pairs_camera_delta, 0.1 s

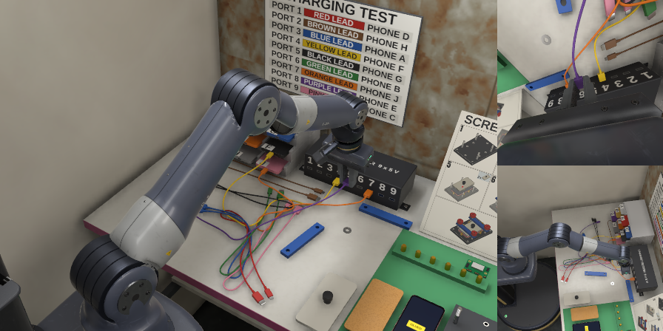R 242 35 1389, 13 69 71, -79 -37 49, 15. Base. Camera 980, -2 -78 -62

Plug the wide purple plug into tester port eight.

position x=+44 y=+24 z=-2 rotation rx=+0.5 ry=-1.7 rz=-1.9 grip=-15 | base forward=+0 left=+0 turn_left=+0.0
